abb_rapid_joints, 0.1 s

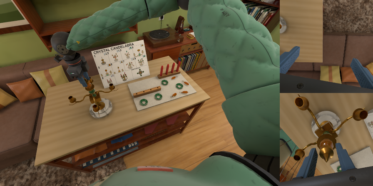R joints 106 6 -108 104 -78 73 11, 613 167 283, 0 0 -100, 99 -13 0, 40. L joints 21 110 -8 110 114 -95 16, 538 598 556, 0 0 -100, 0 100 0, 110. Torso joints 748. Base. Head -9 50. Camera 137 -63 706, 63 -8 -78, -16 -99 -3
T_ROB_R: MoveAbsJ [106.4,6.3,-107.9,104.1,-77.7,72.9,11.0], vmax, fine, tool0;
T_ROB_R: g_MoveTo 40.2;
T_ROB_L: MoveAbsJ [20.6,109.7,-8.1,109.8,113.7,-95.2,16.4], vmax, fine, tool0;
T_ROB_L: g_MoveTo 110.0;
Set_torso [748.0];
Set_base [0.0,0.0,0.0];
Set_head [-9.3,50.1];

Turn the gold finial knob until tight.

T_ROB_R: MoveAbsJ [105.2,6.7,-106.7,104.1,-78.7,74.1,-15.5], vmax, fine, tool0;
T_ROB_L: MoveAbsJ [21.3,109.7,-8.6,109.8,113.8,-95.2,16.3], vmax, fine, tool0;
